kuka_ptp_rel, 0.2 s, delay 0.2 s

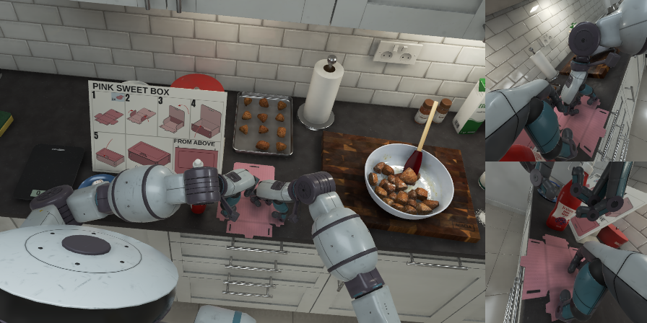R joints 51 50 -35 107 77 -69 -31, 645 -222 910, 1 1 -100, 42 91 1, 25, tips 24 27 133, 25 90 134, 8 54 93. L joints 71 18 -62 123 28 -95 50, 575 -139 1035, 7 -4 -100, -88 46 -8, 25, tips 24 -27 134, 25 -89 135, 8 -54 93. Torso joints 507. Camera -104 -209 2121, 60 7 -79, 20 -98 7

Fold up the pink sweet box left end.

R: PTP_REL {A1 0.26, A2 0.05, A3 0.14, A4 -0.93, A5 1.84, A6 -0.48, A7 -2.98}
R: GRIP(25.1)
R: SET_index({index_x -0.9, index_y -0.3, index_z 0.3})
L: GRIP(24.9)
